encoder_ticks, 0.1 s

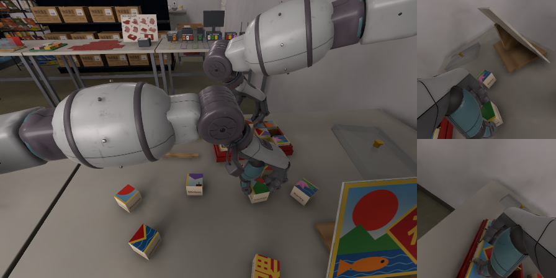R joints -23 137 51 102 89 -101 152, 746 -346 71, 2 0 -100, -19 -98 0, 43, tips 21 26 153, 30 89 155, 6 89 155. L joints 123 16 -87 118 83 -57 7, 483 -246 44, 0 0 -100, 11 99 0, 42, tips 22 -26 153, 30 -88 155, 6 -88 154. Torso joints 253. Base. Camera 267 -28 431, 73 -25 -63, -33 -94 0
1781,3609,2631,3204,3063,900,3772,43,21,26,153,30,89,155,6,89,155,3445,2225,1054,3388,2990,1404,2123,42,22,-26,153,30,-88,155,6,-88,154,253,0,0,2048

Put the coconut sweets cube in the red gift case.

1781,3609,2631,3204,3063,900,3772,47,21,23,153,30,93,155,6,93,155,3445,2225,1054,3388,2990,1404,2123,41,22,-27,153,30,-86,155,5,-89,154,253,0,0,2048
